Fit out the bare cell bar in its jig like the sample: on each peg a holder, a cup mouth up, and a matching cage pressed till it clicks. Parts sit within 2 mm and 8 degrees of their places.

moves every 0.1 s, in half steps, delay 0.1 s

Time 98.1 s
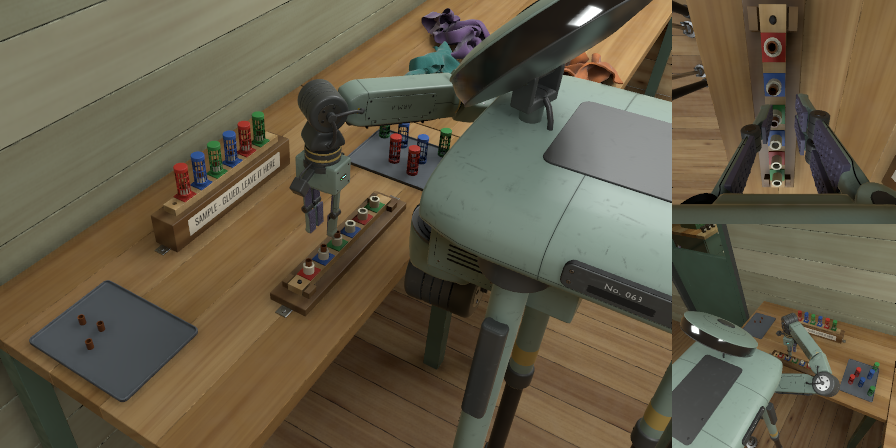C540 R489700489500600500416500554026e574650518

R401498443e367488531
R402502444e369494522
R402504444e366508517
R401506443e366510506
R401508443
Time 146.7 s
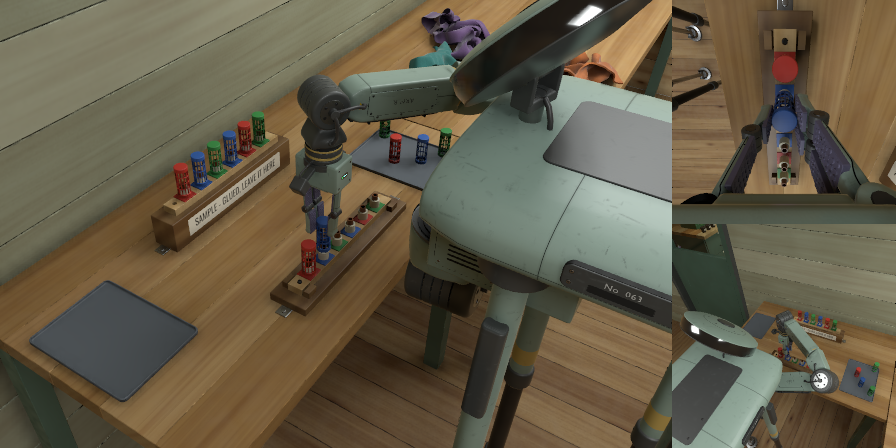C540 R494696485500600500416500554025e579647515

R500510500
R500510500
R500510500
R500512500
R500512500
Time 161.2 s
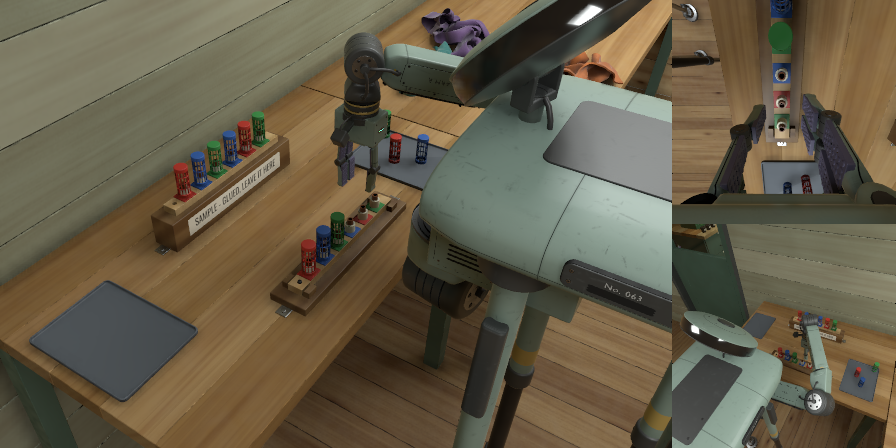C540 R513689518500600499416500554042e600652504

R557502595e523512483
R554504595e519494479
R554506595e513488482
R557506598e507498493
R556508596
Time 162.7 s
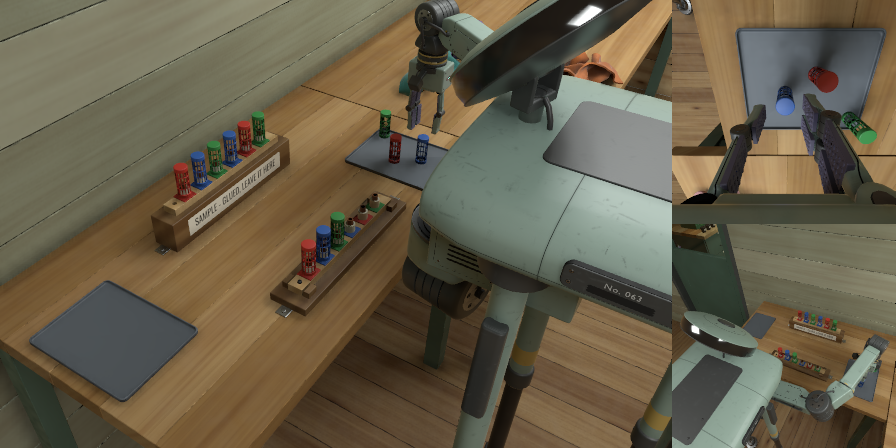C540 R550699580500600500416500554042e599657506

hold
hold
R500500500
R500502500
R500508500
R500518500
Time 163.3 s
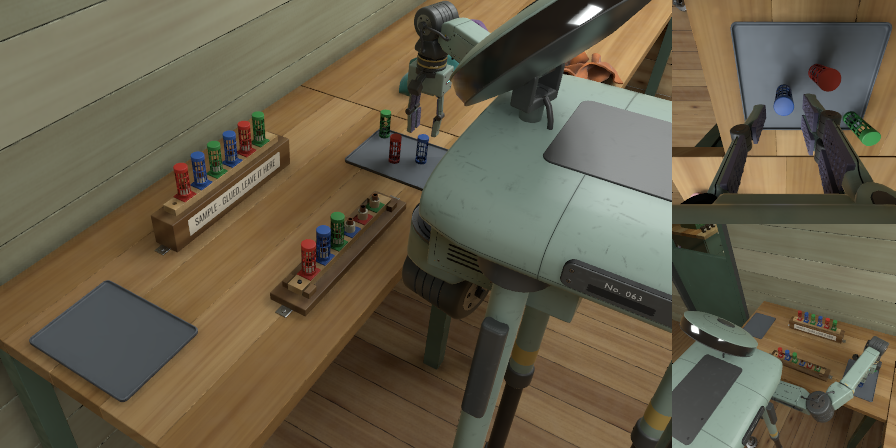C540 R550700580500600500416500554042e599657506

R500528500
R500536500
R500536500
R500530500
R500516500
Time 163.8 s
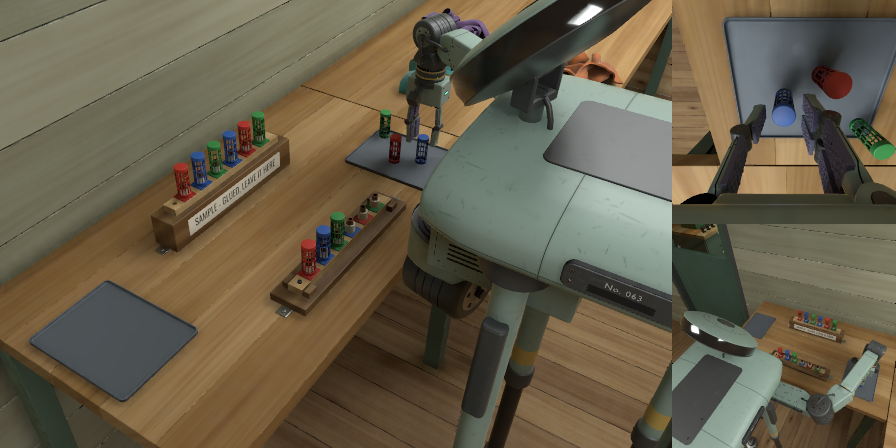C540 R550708580500600500416500554042e601661507

hold
hold
R500500500500500500474
hold
hold
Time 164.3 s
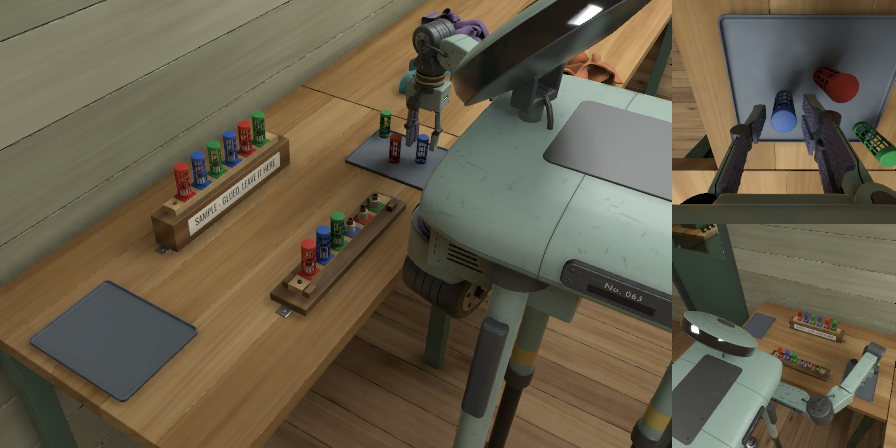C540 R550709580500600500416500554039e601662507

hold
hold
hold
R499496499
R497480494
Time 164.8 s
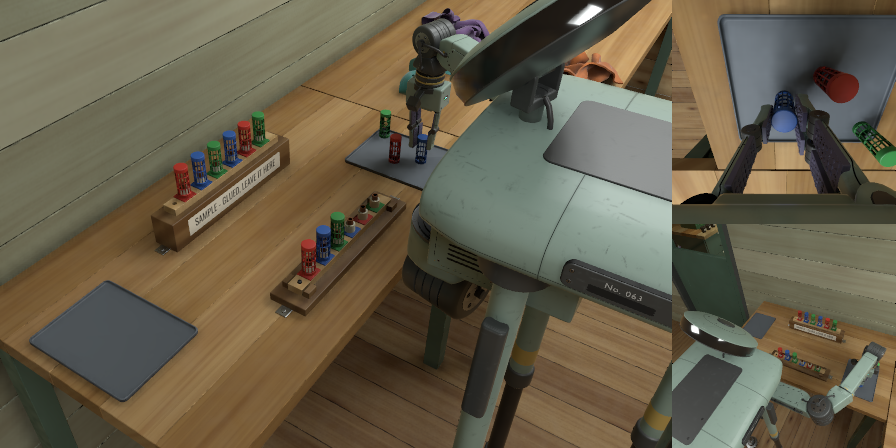C540 R550709580500600500416500554025e601662507

R492462485
R478454461
R464454438
R455462422
R450466412
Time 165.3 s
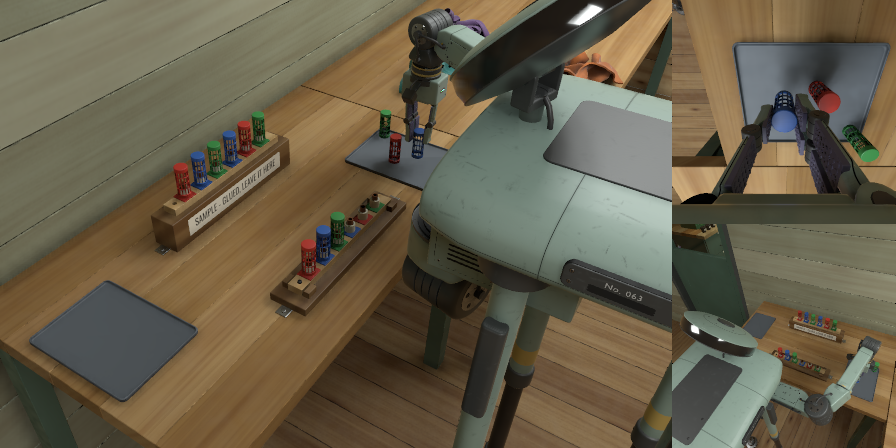C540 R544699570500600501416500554025e603655502

R447472409
R449476411
R453480417
R459484428
R470488449
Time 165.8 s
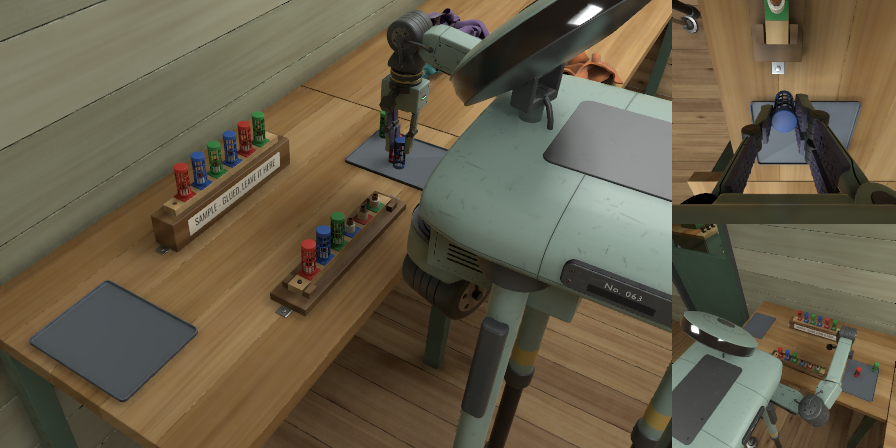C540 R532693548500600501416500554025e605650498

R481494470
R483496474
R478494464e497486494
R467490446e494492500
R458486430e490498508
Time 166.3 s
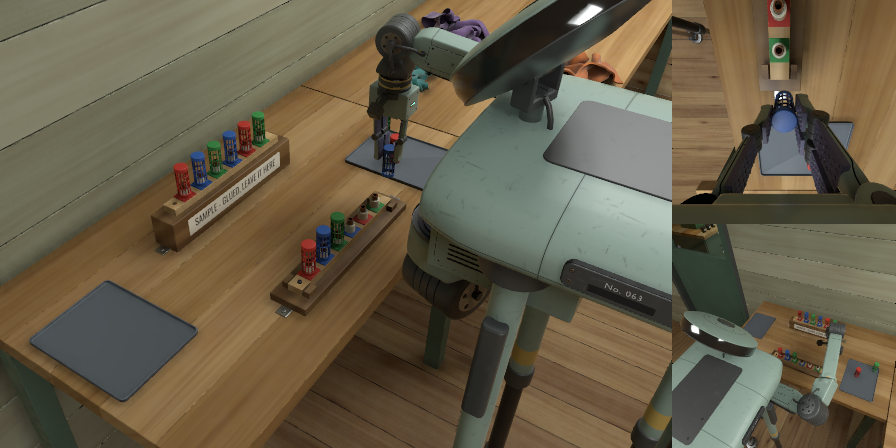C540 R526691538500600501416500554025e604648497

R452486419e487504515
R452488416e484492512
R452490416e478494518
R455494419e473504527
R458502427e473504527
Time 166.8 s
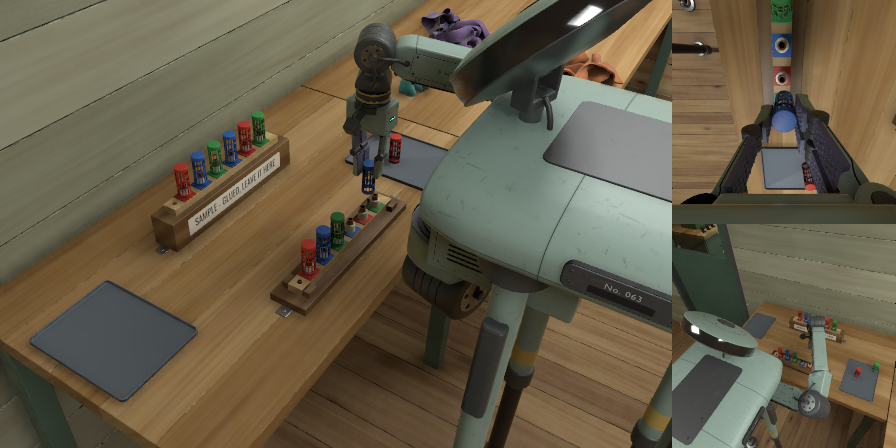C540 R513688517500600501416500554025e599647502

R464508438
R475518459
R489524482
R497518494
hold
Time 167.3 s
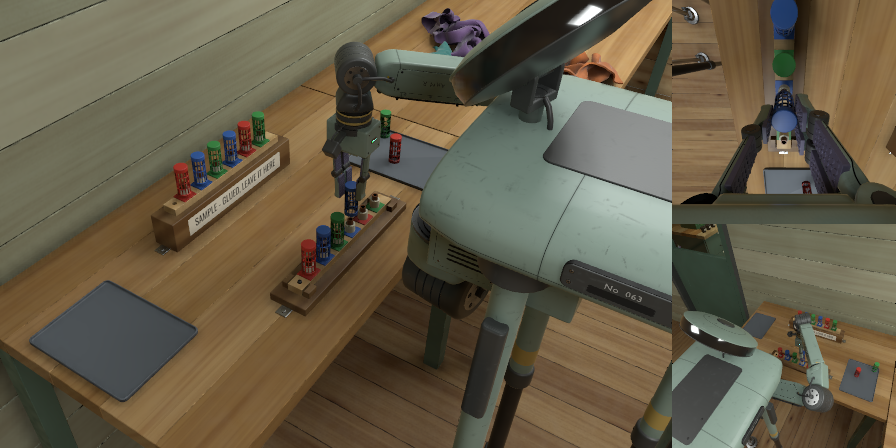C540 R507691506500600500416500554025e596647505

hold
hold
hold
R500504500
R499510501
R499512501
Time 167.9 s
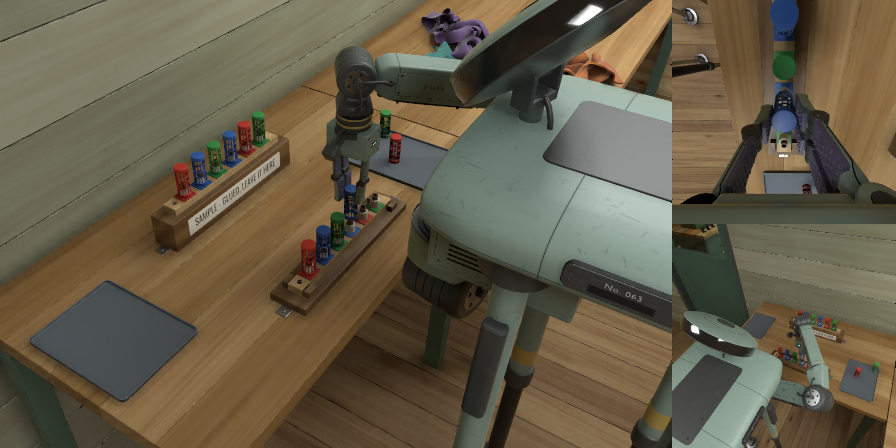C540 R507693506500600500416500554025e596647505

R500510500
R501510499
R500510500
R500512500
R500512500
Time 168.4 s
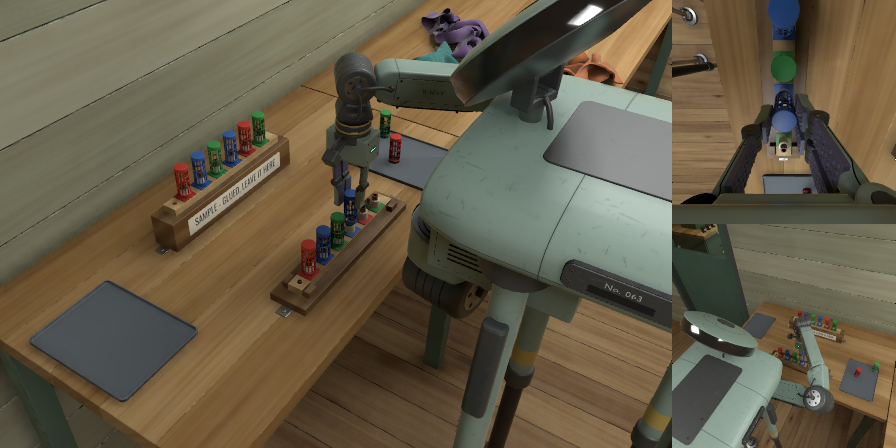C540 R507695506500600500416500554025e596649505

R500510500
R500510500
R500510500
R500510500
R500510500
